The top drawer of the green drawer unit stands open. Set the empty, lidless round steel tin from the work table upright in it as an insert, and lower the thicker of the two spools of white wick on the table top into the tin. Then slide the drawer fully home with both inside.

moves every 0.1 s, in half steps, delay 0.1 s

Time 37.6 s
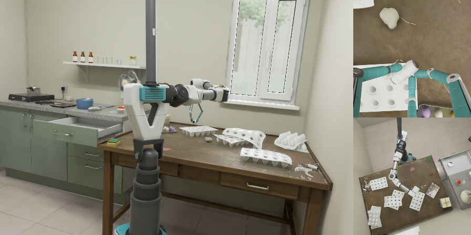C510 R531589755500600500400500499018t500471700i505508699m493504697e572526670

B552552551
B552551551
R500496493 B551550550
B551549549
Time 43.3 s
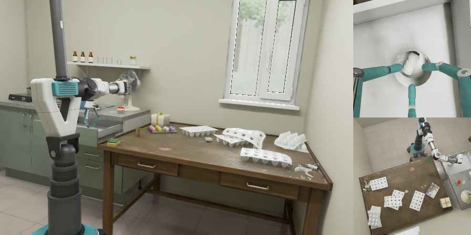C510 R333615756500600500412500453044t500472700i525514700m475514699e405529702

R473402425506498498500t500509500i493496500m507496500
R464420404512494496500t500513500i490494500m510494500
R457450387521492494500t500506500i490494500m510494500
R452470378525490493500t500505500i496497500m504498500
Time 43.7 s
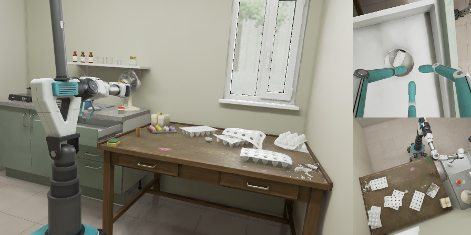C510 R328598744501600505413503451025t500483700i517510700m483510699e407533701

R447486372530490493500t500503499i498499499m502499499
R447498372530488493500t500508498i494496498m506497498
R453526382531488491500t500502499i497499499m503499499e458426514
R459558398533488490500t500504499i493497498m506496498e433420518
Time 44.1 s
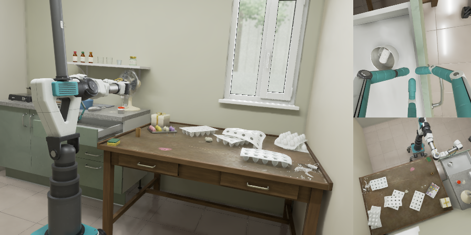C510 R319596725505597523417516447011t500489698i511506698m489506698e406529702

R473592425533490490500t500497501i503502501m498501501e419426516
R482612451530492493500
R493614470525494493500m496502502
R497604482522494496500
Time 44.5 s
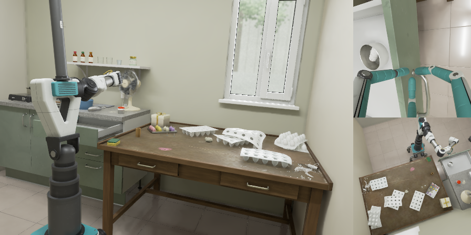C510 R315608715509591540420530447013t500487699i511507699m489506699e392515704

R497578487518496497500
R500552490510496497500
R500526493504498499500
R502510496
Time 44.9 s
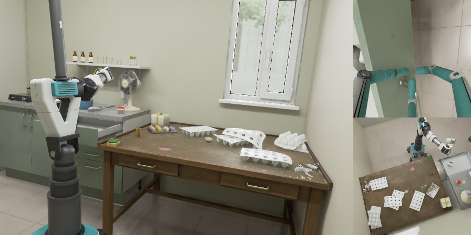C510 R315624713510586550423539449016t500486699i512507699m488507699e375510705

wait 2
R500498497
hold
R502498503
R505498514502500499500
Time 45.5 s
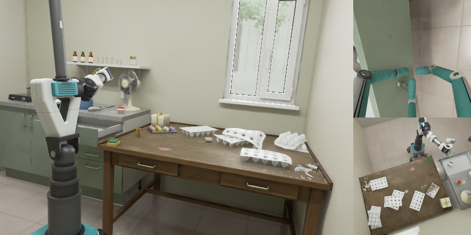C510 R315625713510586550423539449016t500486699i512507699m488507699e374510705

R510498530504500499500
R516498548
R526498571508502501500
R534498594514506502500
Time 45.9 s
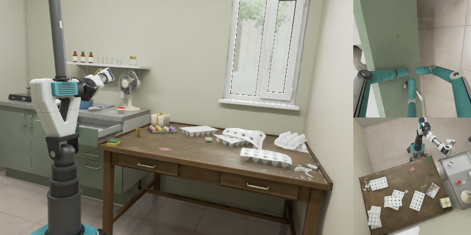C510 R317625718510585552423540450013t500490698i513507699m488507699e377511705

R540500618518508501500t500493502
R544500627521508501500t500491503
R547498630521508501500t500491503e560542497
R548498629522508503500e556542495
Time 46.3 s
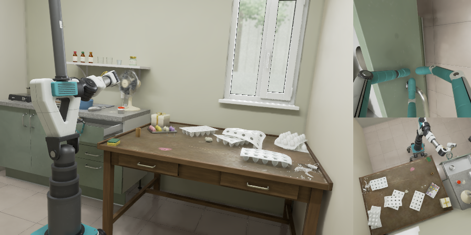C510 R322625735512581558421543456014t500489698i513507699m488507699e387515705

R548498629522508503500t500493502
R548500629522508503500
R548500629522508503500
R550500628521508504500t500494501
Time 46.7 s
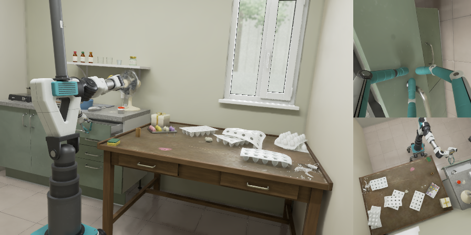C510 R331625761514572568418547466016t500486700i513507699m488507699e395522704

R549500626521508504500
R549498626522508506500t500495501
R548498625521506504500
R545498622521504504500t500497501
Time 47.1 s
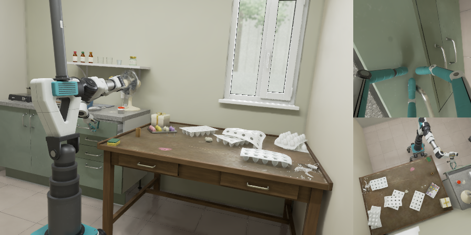C510 R339625783515564575416548476017t500484700i513507699m488507699e396523704

R541496607515504503500
R534496587511502501500
R525496566507502502500t500498501
R519496548t500501500
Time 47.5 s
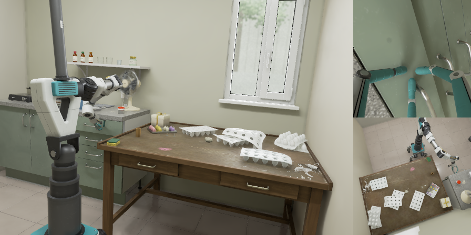C510 R345625802516558580414549482018t500482700i513507699m488507699e391522705

R515494539t500502499
R513494530t500503499
R510494523
hold
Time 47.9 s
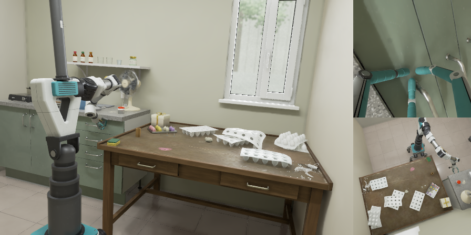C510 R348625808516557580414548483014t500489698i513507699m488507699e388522706

hold
R503496510t500492503
Rt500490504
Rt500489505
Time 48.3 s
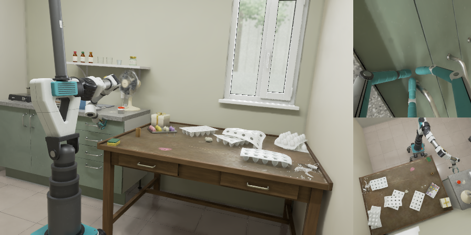C510 R348625808516557580414548483011t500492697i513507699m488507699e387523706

R503496508t500487505
R500496500t500486505m498500501
R495492486499498498500t500485505m499500500
R487484460496498501500t500484505
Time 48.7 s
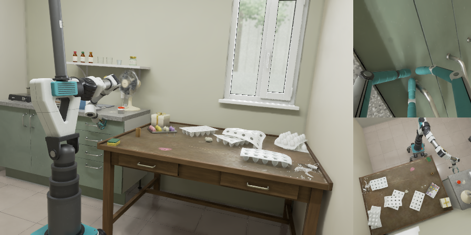C510 R347625808516557580414548483013t500490698i513507699m487507700e388523706

R481470429493500500500t500483504i502501501m499501500
R473452402487500500500t500483501i507504500m494504500
R465438388483498501500t500493497i511506500m489507500
R462432391480496500500t500495497i514508500m486508500
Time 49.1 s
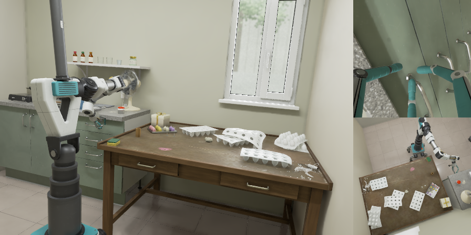C510 R344620797516562577414547480034t500469702i517510699m484509699e396524705

R468436401481496502500t500493498i515509500m485509500
R476450425486498501500t500491499i512507500m488507500
R484464447490498500500
R493478470
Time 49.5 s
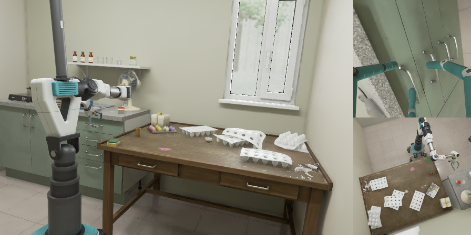C510 R338612781514569571414544474066t500460699i534520699m466519699e410538700

hold
hold
hold
hold
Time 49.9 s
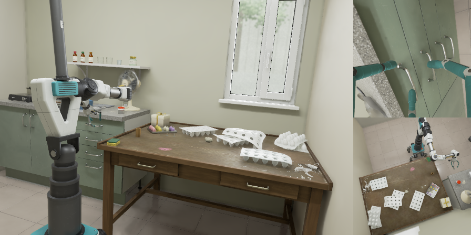C510 R337610779513571570414544472069t500459699i535520699m465520699e411540699

hold
hold
hold
hold
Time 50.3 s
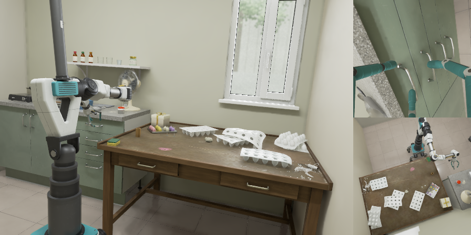C510 R337610779514571570414544473069t500459699i535520699m465520699e411540699

hold
hold
hold
hold
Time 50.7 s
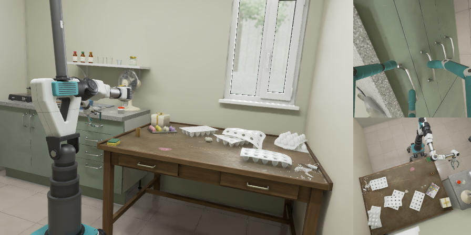C510 R337610779514571570414544473069t500459699i535520699m465520699e411540699

done
